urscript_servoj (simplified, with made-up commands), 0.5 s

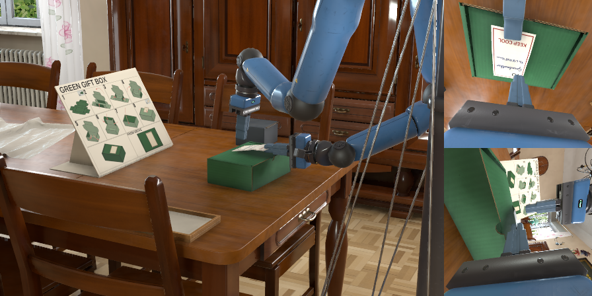R joints -43 -21 89 67 41 32, 438 -65 93, 99 10 -5, 5 0 100, 0. L joints -32 22 86 -4 -102 32, 521 -39 128, 13 1 -99, -3 100 1, 0. Torso joints 706. Base. Camera -587 1659 636, 55 -79 -26, -82 -57 0
right: servoj([-0.7533, -0.3616, 1.5483, 1.1716, 0.7167, 0.5502])
right: rq_move(254)
left: servoj([-0.5571, 0.3876, 1.4926, -0.0783, -1.7740, 0.5627])
left: rq_move(255)
set_torso([0.706])
set_base([0.000, 0.000, 0.0000])

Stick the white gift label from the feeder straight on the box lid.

right: servoj([-0.7523, -0.3608, 1.5429, 1.1667, 0.7168, 0.5569])
right: rq_move(255)
left: servoj([-0.5624, 0.4689, 1.2509, -0.0251, -1.6880, 0.5850])
left: rq_move(254)
